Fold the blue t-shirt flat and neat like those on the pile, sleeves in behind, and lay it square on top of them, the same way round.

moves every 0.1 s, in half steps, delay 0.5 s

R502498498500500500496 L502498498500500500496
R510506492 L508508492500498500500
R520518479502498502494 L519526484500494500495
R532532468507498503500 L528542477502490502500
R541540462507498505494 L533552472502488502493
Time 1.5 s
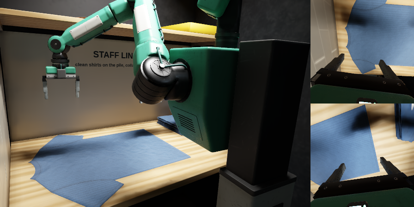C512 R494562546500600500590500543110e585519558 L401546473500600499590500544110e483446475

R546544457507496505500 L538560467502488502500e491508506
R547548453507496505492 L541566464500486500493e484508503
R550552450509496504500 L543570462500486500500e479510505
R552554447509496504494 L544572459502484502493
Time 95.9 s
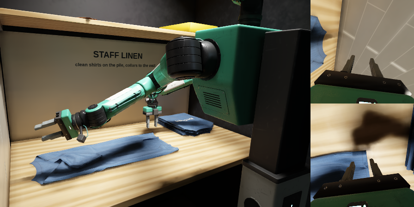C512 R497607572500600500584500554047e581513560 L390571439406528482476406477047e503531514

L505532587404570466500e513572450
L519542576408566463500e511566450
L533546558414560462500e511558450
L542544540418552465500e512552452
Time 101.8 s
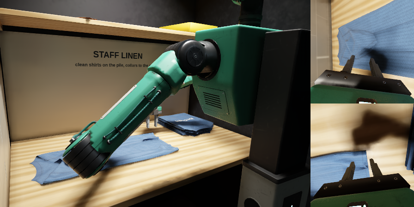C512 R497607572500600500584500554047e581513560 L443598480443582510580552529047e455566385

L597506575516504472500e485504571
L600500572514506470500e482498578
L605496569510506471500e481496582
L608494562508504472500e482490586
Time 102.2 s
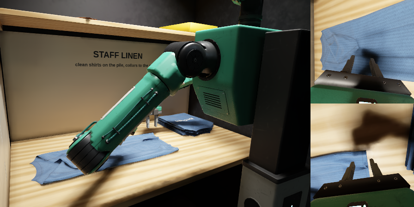C512 R497607572500600500584500554047e581513560 L455601493455587519587538531047e453568393

L609492556506504472500e483484588
L607490546502504471500e481476588
L602490537498504474500e481470588
L596490528495502477500e481462588
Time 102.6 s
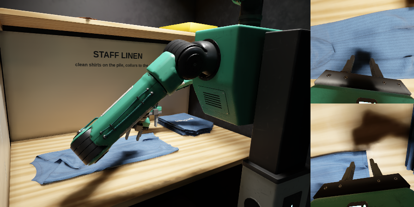C512 R497607572500600500584500554047e581513560 L475602508474592529594516531047e450569408

L588490519493500479500e482456586
L578492509490498484500e484450584
L566494502487496487500e485446579
L555496498485496489500e488442574
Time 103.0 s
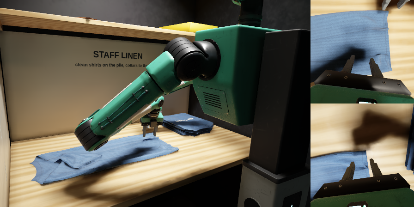C512 R497607572500600500584500554047e581513560 L500600521496595532596495528047e446565431

L541498493486494493500e489438568
L532500489485492497500e492436563
L522502487484490500500e492436557
L511502487484488502500e495438552
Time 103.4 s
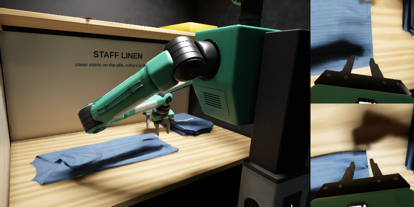C512 R497607572500600500584500554047e581513560 L515599523506596527595486529047e443558444

L503502487486488503500e495440544
L497500486486488503500e496442538
L493500489489488505500e497444533
L492500490491488506500e500452529
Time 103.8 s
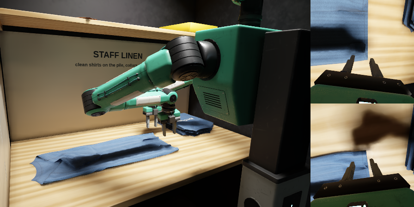C512 R497607572500600500584500554047e581513560 L523599521509599515592486537047e441542462

L490498490491488506500e501460522
L488500492493490506500e500464518
L490500494495492503500e501470514
L495498495497494503500e502480510
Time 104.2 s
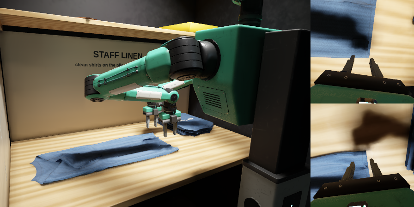C512 R497607572500600500584500554047e581513560 L523600519506600507589492545047e440532468

L497498497
L500498498
hold
hold
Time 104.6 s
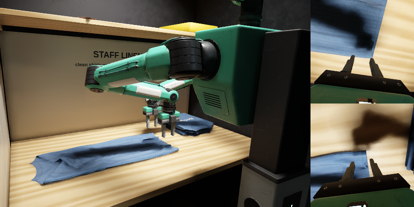C512 R497607572500600500584500554047e581513560 L520601517501600501585498553047e440522474

hold
R504498499 L504498499
R506498501 L506498499 B500500502
R511498502500502500500 L508498500498502500500 B501500503
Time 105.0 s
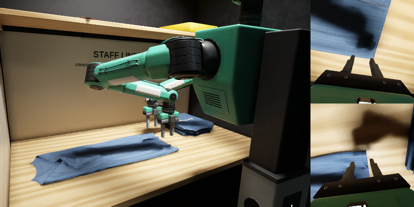C512 R497607572500600500584500554047e581513560 L519601517500600500584499554047e440521474

R513498501 L509498502 B501500505
R515498505500502500500 L509498504500502500500 B502500506
R520498506500504500500 L511500502 B502499508
R522496505 L515500501500504500500 B502499509
R524498505500504500500 L517498504500506502500 B502500510
R526496508500504500500 L519498504 B503500511
R528498508500506500500 L517498504500504500500 B503500513
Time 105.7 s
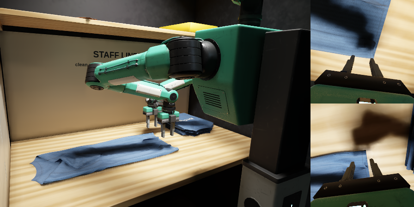C512 R497607572500600500584500554047e581513561 L519601517500600500584500554047e440521475

R531498510500506500500 L520500506500506500500 B503499515
R535498509500506500500 L522498507500506500500e515500521 B504499515
R537498510500506500500 L526498505500506500500e515498523 B504499516
R540498514500508500500 L526498506500508500500 B504500517
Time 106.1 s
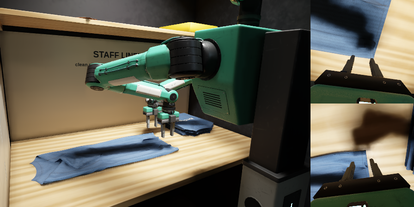C512 R497607572500600500584500554047e581511565 L520601517500600500585500553047e440521474

R542498513500508500500 L526498506500508500500 B504500519
R543496511500508500500 L526498506500508500500 B505500520
R544498513500508500500 L528498508500508500500 B505499521
R547498516500508500500 L529498510500508500500 B505499521
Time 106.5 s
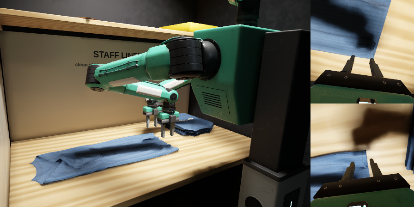C512 R497607572500600500584500554047e581510568 L519601517500600500584500554047e441522473

R549500516500508500500 L533498509500508500500 B505499522
R550498513500508500500 L533500509500510500500 B505499523
R550498513500510500500e535488517 L533500509502510500500 B505499524
R551498517500510500500 L533498509502510500500 B506500524
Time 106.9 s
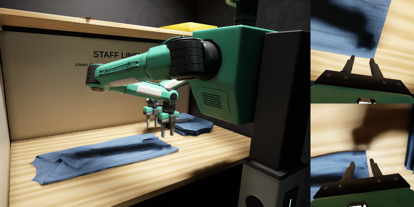C512 R497607572500600500584500554047e580508574 L519601517500600500584500554047e441522472

R551498517500510500500 L533498509500510500500 B506500524
R553498517500510500500 L533500509500510500500 B506499525
R555498516500510500500 L535500509500510500500e521498530 B506499525
R555498516500510500500 L537498508500510500500 B506499525
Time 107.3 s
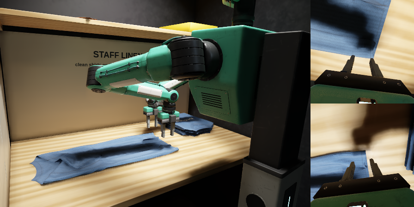C512 R497607572500600500584500554047e578506580 L520601517500600500584500554047e442523470

R555498516500510500500 L535498511500510500500 B506499525
R554498515500510498500 L535498509500510500500 B506499526
R555498516500510498500 L535498509500510500500 B506499526
R553498517500510500500 L533498509500510500500 B506499525
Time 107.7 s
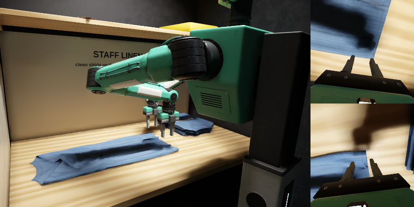C512 R497607572500600500584500554047e575503586 L519601517500600500584500554047e443524467

R553498517500510500500e540490516 L533498509500510500500 B506499525
R553498515500510500500 L533498509500510500500 B506500525
R551498515502510500500 L532500507500510500500 B506500525
R550498513502510500500 L532500507502510500500 B506499524
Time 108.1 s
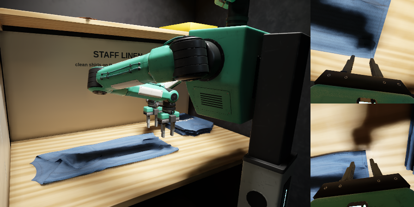C512 R497607572500600500584500554047e572501594 L520601517500600500584500554047e445525465

R548498514500508500500 L532498507502508500500 B505499524
R549498516500508500500 L532498507500508500500 B505499523
R548498514500510500500 L530498508500508500500 B505499522
R546496512500510500500 L528498506500508500500 B505499521
